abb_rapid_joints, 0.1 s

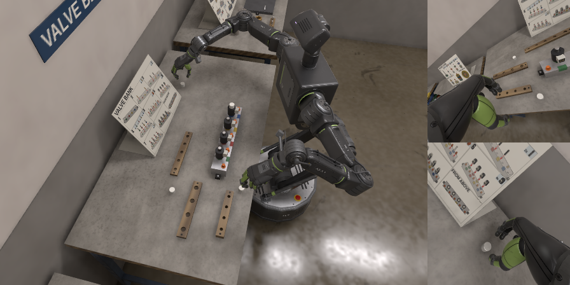R joints 92 62 -97 95 66 -55 43, 574 -335 69, 2 0 -100, 100 -1 2, 42, tips 15 18 124, 24 76 125, 6 75 125, -10 40 66, -21 39 59. L joints 119 104 -86 116 90 -85 13, 342 472 217, 1 1 -100, -100 0 -1, 55, tips 15 -12 125, 23 -81 126, 7 -82 125, -10 -40 66, -21 -40 59. Torso joints 343. Base. Camera 562 1020 1212, -7 -60 -80, -99 13 -1
T_ROB_R: MoveAbsJ [92.3,61.7,-96.7,94.5,65.7,-54.7,42.5], vmax, fine, tool0;
T_ROB_R: g_MoveTo 42.5;
T_ROB_R: Set_thumb [15.0,18.1,124.2];
T_ROB_R: Set_index [23.5,75.8,125.0];
T_ROB_R: Set_middle [6.4,75.4,125.0];
T_ROB_R: Set_ring [-9.6,40.0,66.1];
T_ROB_R: Set_little [-21.0,39.3,59.3];
T_ROB_L: MoveAbsJ [118.6,103.5,-85.8,116.5,89.7,-85.3,12.7], vmax, fine, tool0;
T_ROB_L: g_MoveTo 54.6;
T_ROB_L: Set_thumb [15.2,-11.7,124.5];
T_ROB_L: Set_index [23.4,-81.1,125.7];
T_ROB_L: Set_middle [6.6,-81.6,125.3];
T_ROB_L: Set_ring [-10.0,-40.1,66.0];
T_ROB_L: Set_little [-21.2,-39.6,58.9];
Set_torso [343.3];
Set_base [0.0,0.0,0.0];

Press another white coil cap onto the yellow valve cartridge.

T_ROB_R: MoveAbsJ [90.3,61.6,-97.0,94.5,63.5,-52.8,44.1], vmax, fine, tool0;
T_ROB_R: g_MoveTo 42.3;
T_ROB_R: Set_thumb [15.0,17.9,124.2];
T_ROB_R: Set_index [23.5,75.6,125.0];
T_ROB_R: Set_middle [6.4,75.3,125.1];
T_ROB_R: Set_ring [-9.7,39.9,66.1];
T_ROB_R: Set_little [-20.7,39.4,59.4];
T_ROB_L: g_MoveTo 54.9;
T_ROB_L: Set_thumb [15.3,-11.7,124.5];
T_ROB_L: Set_index [23.4,-81.0,125.7];
T_ROB_L: Set_middle [6.6,-81.5,125.3];
T_ROB_L: Set_ring [-10.1,-40.3,65.7];
T_ROB_L: Set_little [-20.9,-39.6,59.1];
Set_base [0.1,0.1,0.0];
